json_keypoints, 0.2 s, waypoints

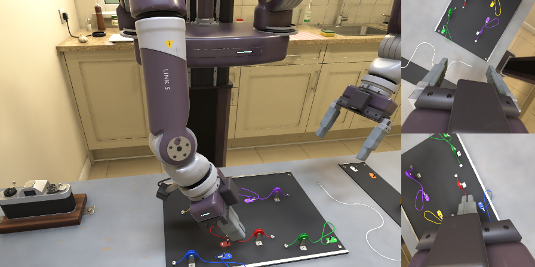R 512 -33 38, 14 49 -86, 96 -28 0, 2. L 391 238 136, 16 -44 -88, -94 -35 0, 94. Base. Camera 825 -155 454, -85 14 -52, 16 99 1
{"right": {"points": [495.2, -92.5, 141.3, 501.8, -30.2, 38.3, 522.7, -36.3, 38.3]}, "left": {"points": [371.7, 291.5, 242.2, 338.0, 218.6, 136.4, 444.7, 257.8, 136.5]}, "base": [0.0, 0.0, 0.000]}

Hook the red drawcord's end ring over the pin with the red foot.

{"right": {"points": [497.0, -92.0, 137.4, 504.7, -30.0, 34.4, 523.9, -35.6, 34.4]}}
